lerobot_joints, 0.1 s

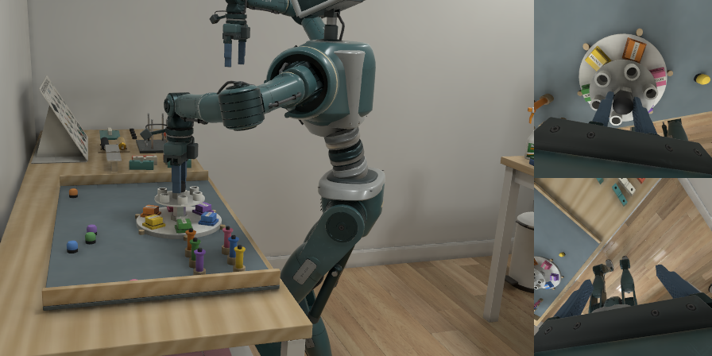R joints 138 42 -109 107 -53 95 -120, 378 -174 389, 0 0 -100, 0 -100 0, 110. L joints 53 85 -65 128 -100 83 -129, 323 348 114, 0 0 -100, 13 -99 0, 33. Torso joints 408. Base. Camera -329 1688 557, 29 -92 -27, -95 -31 4
{"right_j1.pos": 138.2, "right_j2.pos": 42.4, "right_j3.pos": -109.0, "right_j4.pos": 106.8, "right_j5.pos": -52.8, "right_j6.pos": 95.0, "right_j7.pos": -119.9, "right_grip.pos": 100, "left_j1.pos": 53.3, "left_j2.pos": 85.0, "left_j3.pos": -64.9, "left_j4.pos": 128.0, "left_j5.pos": -99.6, "left_j6.pos": 82.8, "left_j7.pos": -129.4, "left_grip.pos": 30, "t1.pos": 408.0, "forward.pos": 0.0, "left.pos": 0.0, "turn_left.pos": 0.0}

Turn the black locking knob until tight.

{"right_j1.pos": 138.2, "right_j2.pos": 42.4, "right_j3.pos": -109.0, "right_j4.pos": 106.8, "right_j5.pos": -52.8, "right_j6.pos": 95.0, "right_j7.pos": -119.9, "right_grip.pos": 100, "left_j1.pos": 53.3, "left_j2.pos": 85.0, "left_j3.pos": -64.9, "left_j4.pos": 127.9, "left_j5.pos": -99.5, "left_j6.pos": 82.8, "left_j7.pos": -130.1, "left_grip.pos": 38, "t1.pos": 408.0, "forward.pos": -0.1, "left.pos": 0.1, "turn_left.pos": 0.0}
